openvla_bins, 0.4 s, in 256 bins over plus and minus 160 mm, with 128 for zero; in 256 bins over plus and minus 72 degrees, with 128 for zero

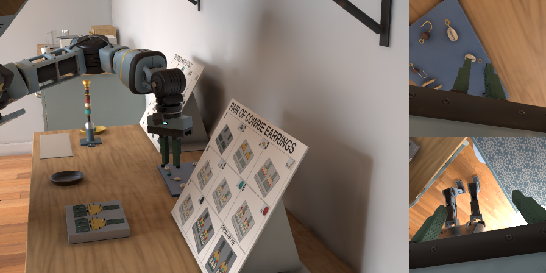R -454 19 1045, 2 97 26, -25 25 -94, 110. L -89 63 1582, 2 97 25, -87 -10 48, 23. Base. Camera 530, -2 -97 -26

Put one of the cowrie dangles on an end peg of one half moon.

128 128 128 128 128 128 255 163 120 202 128 105 122 53 128 128 128
